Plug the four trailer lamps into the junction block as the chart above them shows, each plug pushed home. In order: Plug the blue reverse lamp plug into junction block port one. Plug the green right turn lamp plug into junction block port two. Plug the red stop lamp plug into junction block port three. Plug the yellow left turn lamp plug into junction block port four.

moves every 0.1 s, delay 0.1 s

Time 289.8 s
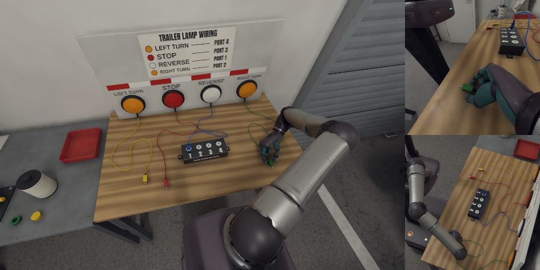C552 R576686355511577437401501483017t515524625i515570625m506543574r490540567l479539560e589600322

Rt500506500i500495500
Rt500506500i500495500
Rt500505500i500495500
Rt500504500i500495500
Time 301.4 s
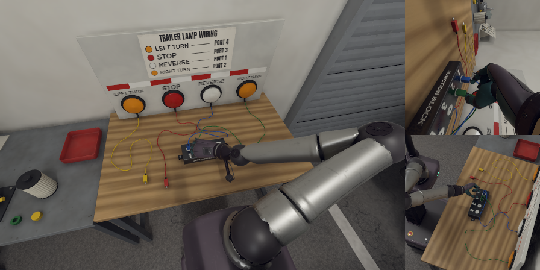C552 R490664358483567572402492485022t515521624i515572625m506543574r490540566l479539559e593577304

R481478468479498495500
R479482473478498494500
R479485478478498495500
R479488482478498495500
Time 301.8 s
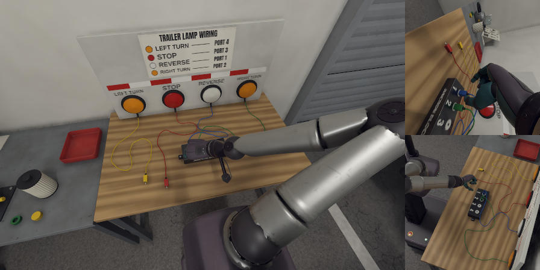C552 R483658347486584553401494485024t515520624i515574625m506543574r490540566l479539559e579558301

R479490484478499495500
R479492486478499495500
R478495488478499495500
R479497490477498495500e466490518
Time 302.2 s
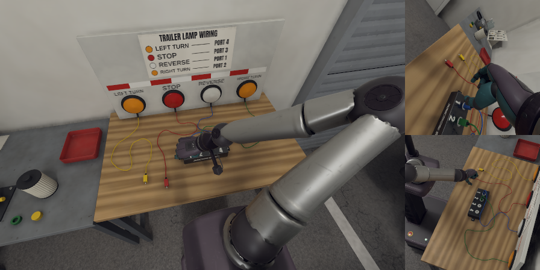C552 R476655342491595529401495485025t515519624i515574625m506543574r490540566l479539559e568550304

R479498492477498494500e466494522
R479500493478498494500e468499525
R479502494478498495500e472505530
R480505496478498495500e474511533
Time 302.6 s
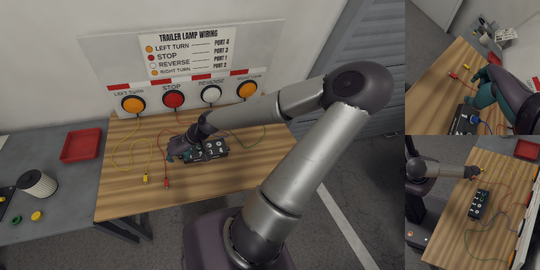C552 R469656338497600502401497483025t515519624i515574625m506543574r490540566l479539559e557549312

R480506497478499495500e475516535
R481508498478499495500
R481510499478499495500
R482513500478498495500
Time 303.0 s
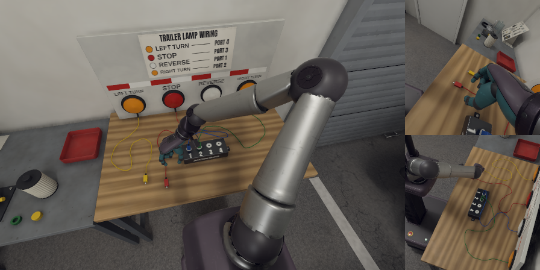C552 R462658337503597476402498482025t515519624i515575625m506543574r490540566l479539559e549556324

R482516502478498495500
R483520503478498494500
R484523504478498494500
R485527504480498495500
